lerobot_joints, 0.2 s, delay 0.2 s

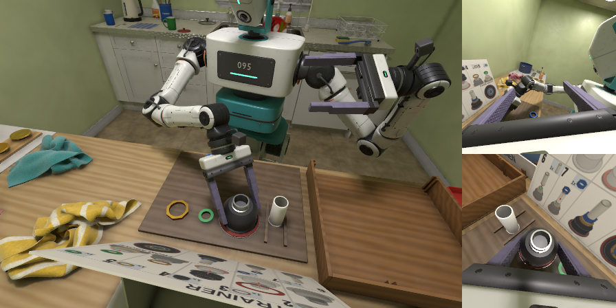R joints 66 3 -63 88 -131 78 21, 527 146 868, 36 46 -81, 78 -63 0, 92. L joints 10 49 44 128 -47 81 4, 315 230 1157, 32 -94 -7, -84 -32 43, 128. Torso joints 271. Base. Camera 847 240 1357, -70 -28 -66, -39 92 3
{"right_j1.pos": 65.6, "right_j2.pos": 2.7, "right_j3.pos": -63.5, "right_j4.pos": 87.6, "right_j5.pos": -130.6, "right_j6.pos": 78.4, "right_j7.pos": 21.4, "right_grip.pos": 72, "left_j1.pos": 9.8, "left_j2.pos": 48.9, "left_j3.pos": 44.4, "left_j4.pos": 127.6, "left_j5.pos": -47.2, "left_j6.pos": 80.7, "left_j7.pos": 3.8, "left_grip.pos": 100, "t1.pos": 270.6, "forward.pos": 0.0, "left.pos": 0.0, "turn_left.pos": 0.0}

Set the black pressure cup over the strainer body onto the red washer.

{"right_j1.pos": 65.0, "right_j2.pos": 2.9, "right_j3.pos": -63.9, "right_j4.pos": 87.5, "right_j5.pos": -131.1, "right_j6.pos": 77.6, "right_j7.pos": 21.4, "right_grip.pos": 86, "left_j1.pos": 9.8, "left_j2.pos": 48.9, "left_j3.pos": 44.4, "left_j4.pos": 127.6, "left_j5.pos": -47.2, "left_j6.pos": 80.7, "left_j7.pos": 3.8, "left_grip.pos": 100, "t1.pos": 270.5, "forward.pos": -0.1, "left.pos": 0.0, "turn_left.pos": 0.0}
